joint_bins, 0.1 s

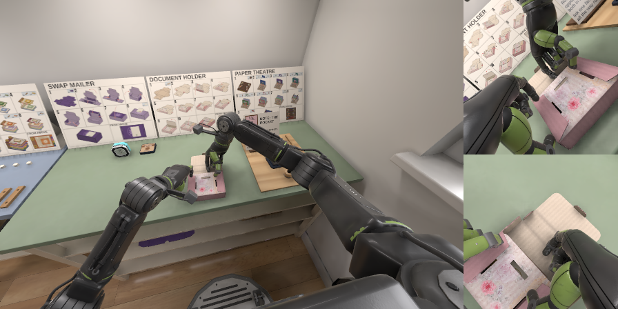R joints 65 17 -60 72 74 -88 38, 504 -21 826, -60 18 -78, 79 31 -53, 40, tips 15 9 115, 15 84 116, 6 44 74, -10 40 66, -21 39 59. L joints 24 21 -33 126 16 -84 25, 457 70 840, 21 -9 -97, -90 36 -23, 40, tips 16 -9 115, 15 -84 117, 6 -44 74, -10 -40 66, -21 -39 60. Torso joints 343. Base. Head -12 44. Camera 101 -17 1315, 70 -15 -70, -21 -98 0

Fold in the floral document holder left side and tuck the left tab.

128 128 128 128 128 128 128 121 128 128 128 128 128 128 128 128 128 128 128 128 128 128 128 142 128 132 115 148 125 116 104 128 128 128 128 128 128 128 128 128 128 128 128 128 128 128 128 128 128 128 128 128
